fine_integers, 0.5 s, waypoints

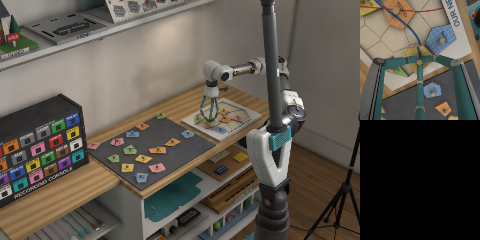R 522 -132 63, 0 0 -100, -48 88 0, 8, tips 0 -11 199, 9 5 199, -9 5 199. Base. Camera -781 1449 1332, 59 -61 -53, -72 -69 0
52235,-13186,6304,-7816,30376,6,824,0,-1147,19854,860,493,19863,-881,509,19873,0,0,0

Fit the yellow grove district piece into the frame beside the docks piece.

52165,-13070,4224,-7596,30447,31,0,0,-544,19669,79,48,19590,-76,9,19589,4,-10,1
